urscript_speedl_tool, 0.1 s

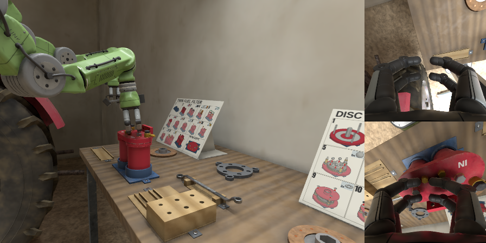R -170 153 775, 13 99 3, -22 1 97, 14, tips 19 -15 130, 18 15 131, -18 14 130, -18 -14 130. L -367 77 1182, 0 100 -1, 33 0 -94, 15, tips 19 15 131, 18 -16 131, -18 -15 131, -18 16 131. Base. Camera 1109, 0 14 99, 100 -2 0

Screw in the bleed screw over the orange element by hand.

speedl(in_tool([0.005, 0.040, 0.001, -0.33, 0.04, -2.12]), a=5) # right
rq_move(227) # right
set_thumb([0.000, 0.000, 0.000]) # right
set_index([0.000, 0.000, 0.000]) # right
set_middle([0.000, 0.000, 0.000]) # right
set_ring([0.000, 0.000, 0.000]) # right
speedl(in_tool([0.000, 0.000, 0.000, 0.00, 0.00, 0.00]), a=5) # left
rq_move(224) # left
set_thumb([0.000, 0.000, 0.000]) # left
set_index([0.000, 0.000, 0.000]) # left
set_middle([0.000, 0.000, 0.000]) # left
set_ring([0.000, 0.000, 0.000]) # left
set_base([0.000, 0.000, 0.00])
